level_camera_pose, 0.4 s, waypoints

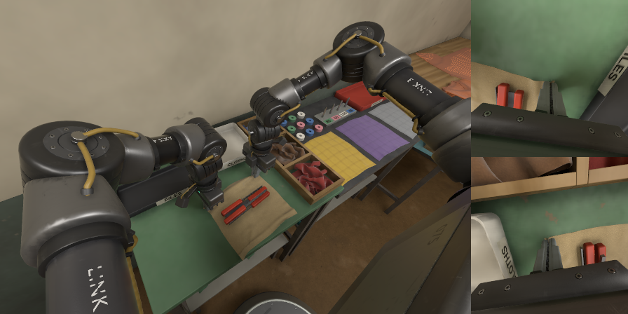R 99 602 474, 0 100 0, 63 0 -77, 2. L -61 602 339, 0 100 0, -63 0 77, 2. Base. Camera 615, 3 74 67, 100 -5 0
R525650368500600500563500423002 L485650335500600500437500577002 B500500500

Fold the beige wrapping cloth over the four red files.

R525650368501600500563500423000 L485650334500600500436500577006
